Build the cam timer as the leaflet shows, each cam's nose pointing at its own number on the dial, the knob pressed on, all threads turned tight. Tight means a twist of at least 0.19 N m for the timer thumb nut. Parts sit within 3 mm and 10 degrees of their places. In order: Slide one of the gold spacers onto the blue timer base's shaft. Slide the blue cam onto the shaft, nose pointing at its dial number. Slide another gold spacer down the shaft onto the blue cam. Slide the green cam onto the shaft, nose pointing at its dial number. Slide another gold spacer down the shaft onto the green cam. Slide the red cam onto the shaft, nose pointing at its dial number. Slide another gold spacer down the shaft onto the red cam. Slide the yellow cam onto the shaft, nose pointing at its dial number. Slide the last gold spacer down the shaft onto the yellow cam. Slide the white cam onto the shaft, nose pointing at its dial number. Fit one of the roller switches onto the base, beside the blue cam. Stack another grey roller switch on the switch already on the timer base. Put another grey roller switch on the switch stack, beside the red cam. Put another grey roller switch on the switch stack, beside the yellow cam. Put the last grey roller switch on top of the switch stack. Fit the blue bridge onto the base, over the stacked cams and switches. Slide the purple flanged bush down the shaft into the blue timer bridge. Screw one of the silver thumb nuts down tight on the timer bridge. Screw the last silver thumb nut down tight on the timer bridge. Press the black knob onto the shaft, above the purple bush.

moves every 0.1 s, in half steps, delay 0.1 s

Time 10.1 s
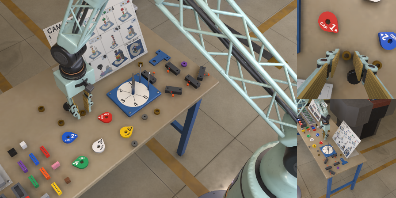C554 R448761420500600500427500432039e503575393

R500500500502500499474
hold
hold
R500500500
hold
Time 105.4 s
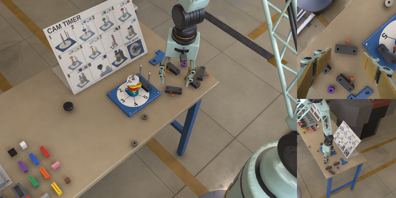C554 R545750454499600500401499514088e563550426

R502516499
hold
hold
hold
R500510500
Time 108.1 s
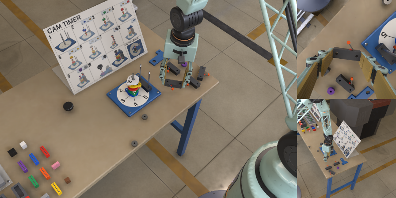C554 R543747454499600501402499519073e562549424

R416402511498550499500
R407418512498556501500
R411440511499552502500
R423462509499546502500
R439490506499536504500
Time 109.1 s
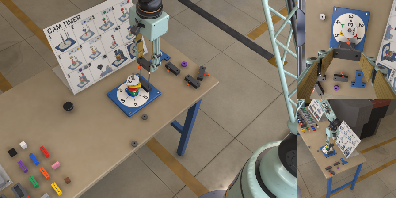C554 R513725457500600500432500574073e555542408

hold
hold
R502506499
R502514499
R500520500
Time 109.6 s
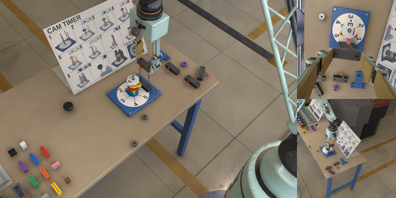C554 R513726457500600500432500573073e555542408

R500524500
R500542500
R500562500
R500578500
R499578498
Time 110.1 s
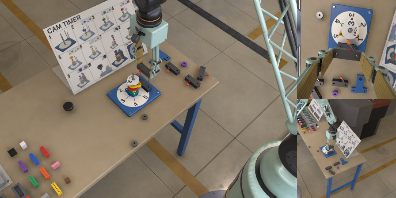C554 R513736457500600499432501573073e550548414

R500566500
R502554499
R502534499
R499520498
hold
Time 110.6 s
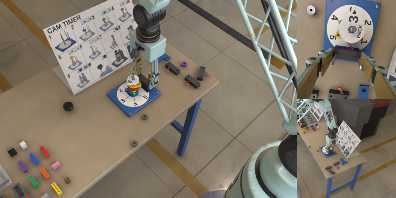C554 R513752457500600500432500573073e543558422

R500502500
hold
hold
R500500500500500500511
hold
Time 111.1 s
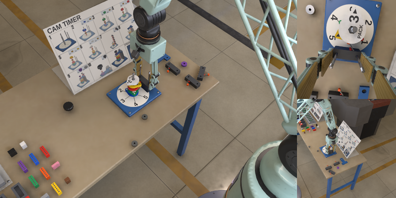C554 R513753457500600500432500573073e543559423

hold
hold
hold
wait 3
R500484500
R500464500
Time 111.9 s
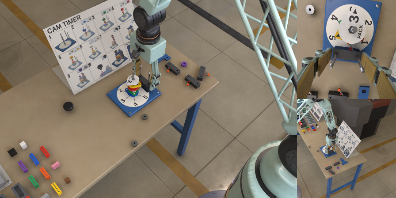C554 R513753457500600500432500573084e543559423

R502436499
R500420500
R502422501
R506442506
R524472522
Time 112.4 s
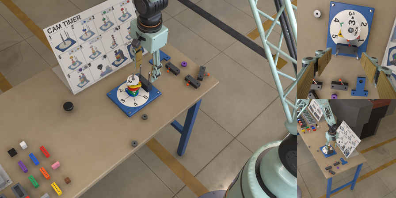C554 R513737457499600501432499573084e550548414

R545496538498500499504
R569522560
R583540573
R587548574
R584546568
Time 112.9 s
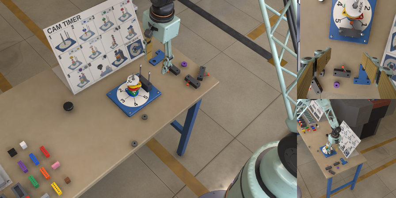C554 R526737468500600499432501573088e559549422

R570540556
R553536544
R537532531
R525530521
R514528510
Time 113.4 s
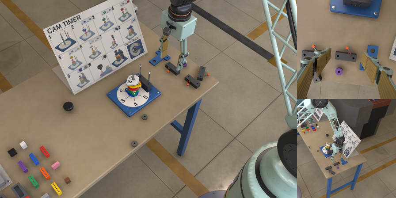C554 R543747482499600498432501573088e567557437

R503524503
R498516501
hold
R500500500502500499500
hold
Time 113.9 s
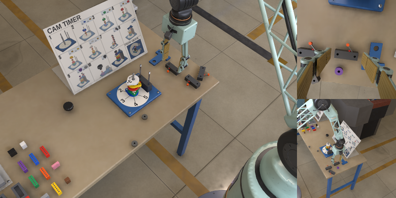C554 R544753484500600499432501573088e566561440

hold
R500510500
R500520500
R500532500
R500534500
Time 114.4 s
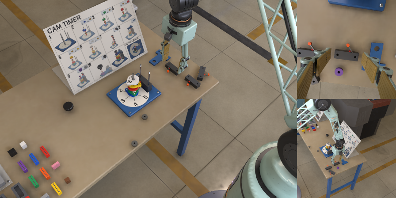C554 R544755483500600500432500573088e566562441

R500532500
R500522500
R500508500
R500502500
hold
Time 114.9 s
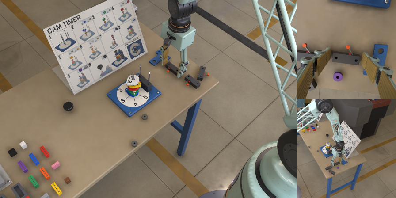C554 R544761483500600500432500573088e564567445

R500500500500500500475
hold
hold
hold
hold
hold
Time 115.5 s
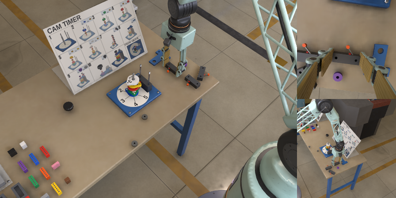C554 R544761484500600500432500573073e564567445

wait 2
R499484498
R494464495
R475436479
R450422459
R431414440
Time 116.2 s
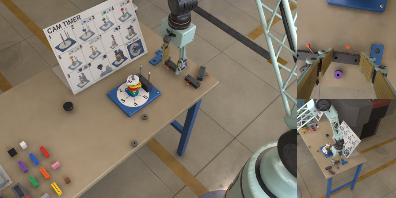C554 R542754482499600500432499573073e564561440

R421416432
R418420429
R418422429
R424432438
R435444447
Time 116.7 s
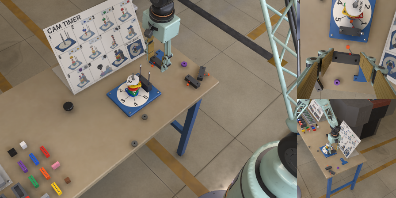C554 R522732465501600502432499574073e558546416

R450464461
R464480471
R481502485
R494514494
R500514500
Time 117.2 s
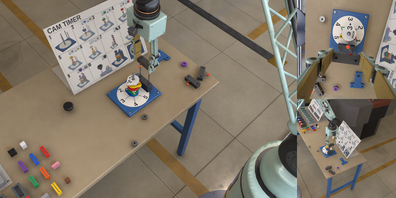C554 R511724455501600500432500573073e554541406

hold
hold
R500508500
R500516500
R500524500
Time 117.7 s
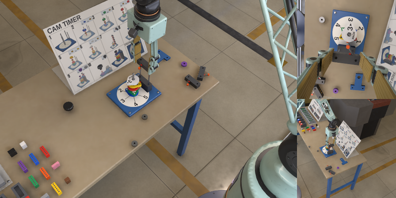C554 R511726455500600500432500573073e554542407

R500532500
R500552500
R500570500
R500576500
R500562500
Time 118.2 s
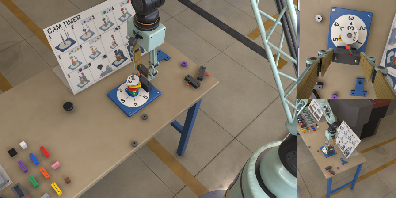C554 R511737455500600500432500573073e548549413

R500542500
R500524500
R500508500
hold
hold
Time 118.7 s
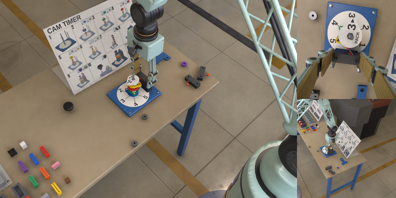C554 R510748455500600500432500573073e543556419

hold
R500500500500500500511
hold
hold
hold
hold
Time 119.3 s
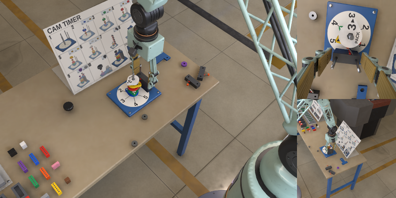C554 R510748455500600500432500573084e543556419

hold
R500484500
R500462500
R502424499
R502400501
R515396502
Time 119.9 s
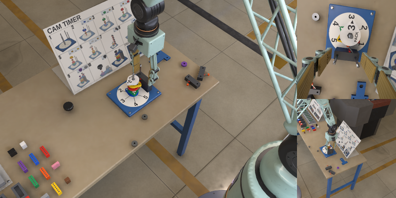C554 R511740455500600500432500573084e547550414

R529412506
R552448511
R573484513498500499504
R593528517
R609552521
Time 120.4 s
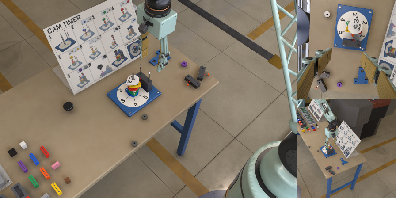C554 R521722456499600500432499573084e562538406

R616564523
R615566521
R611564520
R605562520
R588554515
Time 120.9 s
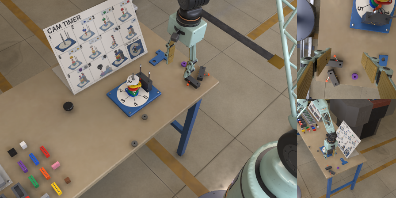C554 R550737462498600499432500573088e573544423

R568544510
R548538506
R533534506
R516532504
R505526503
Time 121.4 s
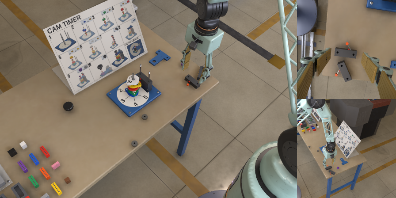C554 R566749465499600499432500573088e580551435

R500516500
hold
hold
R500500500
R500502500
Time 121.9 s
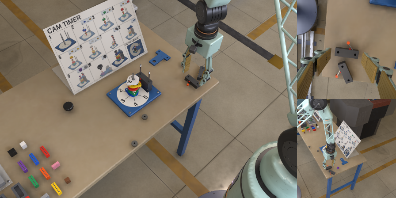C554 R567752465500600500432500573088e578554438

R500510500
R500522500
R500532500
R500536500
R500530500502502499500
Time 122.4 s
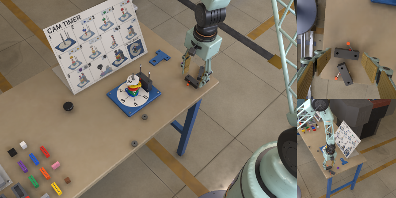C554 R567756465500600499432500573088e577557441

R500520500
R499510498
hold
hold
R500498500500500500475
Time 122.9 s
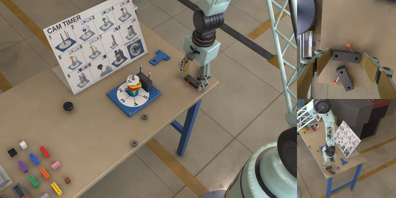C554 R567761465500600500433500574088e575561444

hold
hold
hold
hold
hold
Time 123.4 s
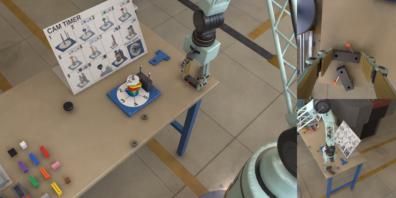C554 R567761465500600500433500574073e575561444

hold
hold
R500482500
R498462499
R482428495
R460408493
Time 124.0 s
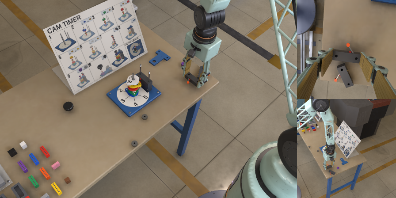C554 R566756465500600500433500574073e576558441

R429404488
R403418484
R383434481
R378440479
R378444479
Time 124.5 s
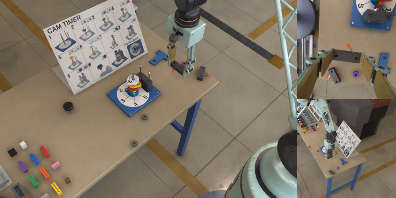C554 R544734461502600501433501574073e570543420

R379446481
R390454482
R407468485
R429488488
R449504491
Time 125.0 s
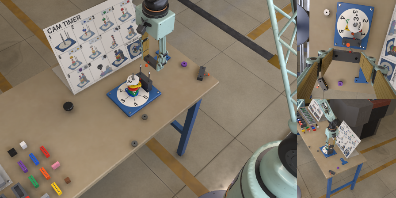C554 R517722457502600501433501574073e559539406

R469518495
R487522498
R498516501
hold
hold
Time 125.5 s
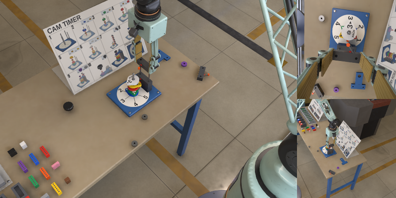C554 R512726456501600500433500574073e554542407

hold
R500506500
R500514500
R500520500
R500524500
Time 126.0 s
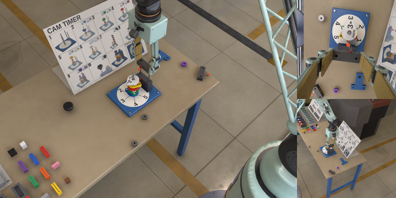C554 R512728456500600500433500574073e554543408

R500538500
R500554500
R500558500
R500548500
R500530500
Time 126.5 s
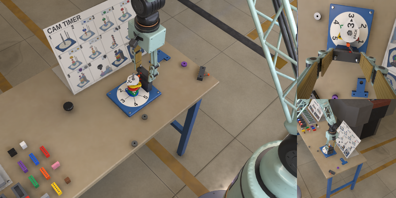C554 R512739456501600499433501574073e548550414

R500518500
hold
hold
hold
hold
R500502500500500500511
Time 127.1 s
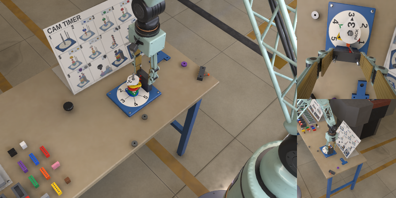C554 R512743456500600500433500574073e546552416

hold
hold
R500500500
hold
hold
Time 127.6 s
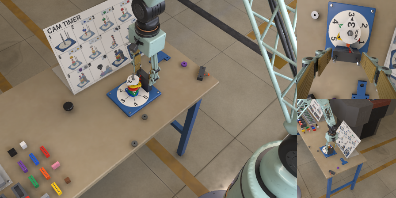C554 R512743456500600500433500574084e546552417

hold
hold
R500484500
R500460500
R502424499500498500500
R507400502500494500500
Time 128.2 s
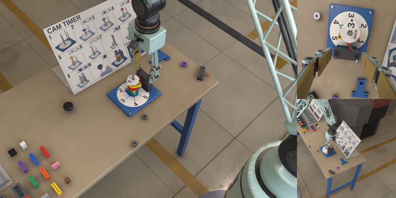C554 R512737456500600500433500574084e548550415

R521402506498482501500
R533424511498470501504
R550466518498456499500
R565502522499442498500
R573526528499434498500
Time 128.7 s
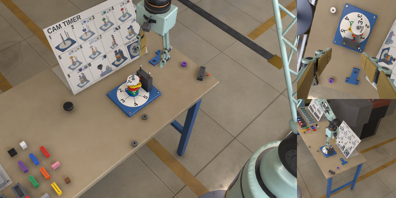C554 R520719458499600500416499554088e562537405

R577534525499432498500
R575536525501434498500
R577538525501434498500
R577536525501434498500
R577536525501432498500
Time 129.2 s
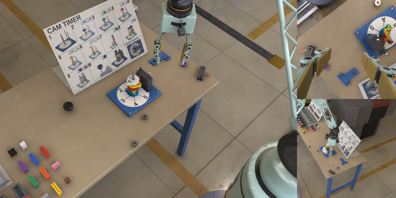C554 R540728465499600499400499494088e570540415

R576536523501432498500
R575536525503432497500
R575538527503434497500
R575536525501434498500
R577536525501434498500
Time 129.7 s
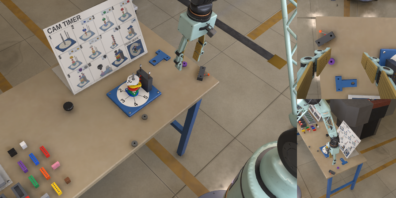C554 R560738472499600499422499437088e579545427

R572536524503436497500
R567534521503442497500
R553532517503452497500
R540532513501466498500
R524532509501480498500
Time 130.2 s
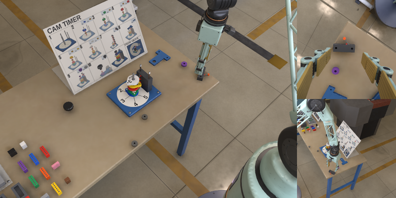C554 R577747477499600500465499406088e588551438

R511530503501492498500
R502522499501498498500
hold
hold
R500500500
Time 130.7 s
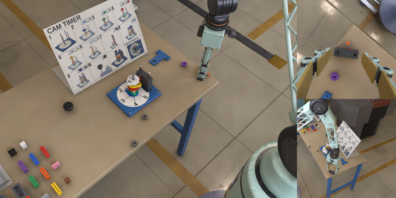C554 R579752478500600500471500404088e589555444

hold
R500506500
R500516500
R498528501
R498536501
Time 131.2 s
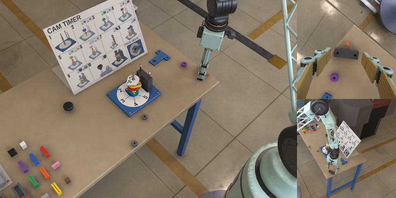C554 R579755478500600500470500404088e588557445

R498532501
R500524500
R500514500
hold
R500502500
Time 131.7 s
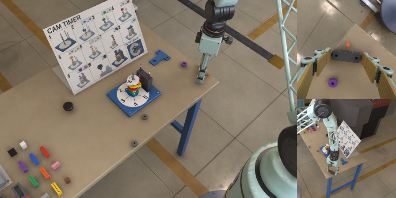C554 R578761478500600500470500404088e587562450

hold
R500500500500500500475
hold
hold
hold
hold
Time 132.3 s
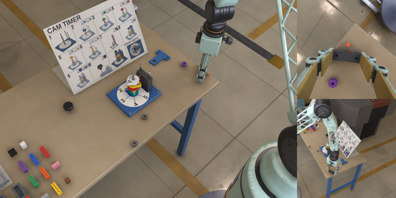C554 R578761478500600500470500404073e587562450

hold
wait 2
R499482498500502500500
R493464498500506500500
R474448491500524500500
R451446484500544500500
